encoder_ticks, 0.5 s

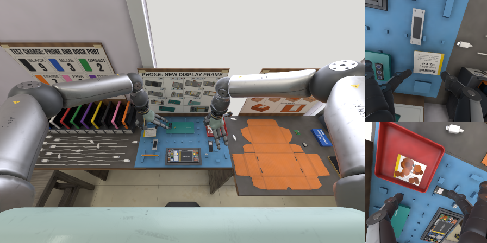R joints 90 27 -118 91 -62 0 -53, 537 -158 62, 0 1 -100, -90 -44 -1, 95, tips 0 -59 145, 23 103 129, 0 54 146, -23 103 129. L joints 80 29 -102 78 -71 -5 54, 574 190 50, 0 0 -100, -10 100 0, 61, tips 0 40 145, 23 -103 129, 0 -38 147, -23 -103 129. Torso joints 805. Base. Head 0 54. Camera 130 0 720, 59 0 -81, 0 -100 0
3076,2355,709,3080,1343,2044,1450,95,0,-59,145,23,103,129,0,54,146,-23,103,129,2957,2381,885,2933,1237,1990,2664,61,0,40,145,23,-103,129,0,-38,147,-23,-103,129,805,0,0,2048,2048,2661

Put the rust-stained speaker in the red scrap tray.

3085,2341,688,3173,1357,2008,1331,62,0,-46,144,23,103,128,0,32,132,-23,102,129,2957,2381,885,2932,1237,1990,2663,61,0,40,145,23,-103,128,0,-39,146,-23,-102,129,805,0,0,2048,2050,2661
